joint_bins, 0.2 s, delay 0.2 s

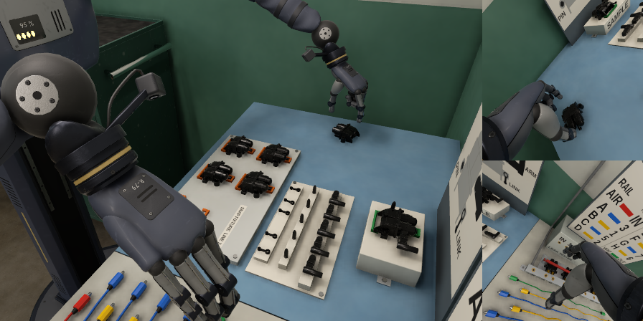R joints 56 45 -52 109 42 -84 49, 578 -208 223, 0 0 -100, 100 0 0, 96, tips 15 -12 123, 21 106 124, 4 106 125, -13 107 122, -28 104 102. L joints 68 70 -97 65 120 -29 -37, 560 533 65, 0 -1 -100, -97 23 0, 48, tips 15 -3 125, 15 -90 126, 6 -43 74, -10 -40 66, -22 -39 60. Torso joints 768. Base. Camera 760 -386 552, -41 70 -59, 87 50 -2

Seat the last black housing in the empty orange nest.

128 128 128 127 128 128 128 255 128 128 128 128 128 128 128 128 128 128 128 128 128 128 128 128 128 128 127 128 128 128 129 128 128 128 128 128 128 128 128 128 128 128 128 128 128 128 128 128 128 128
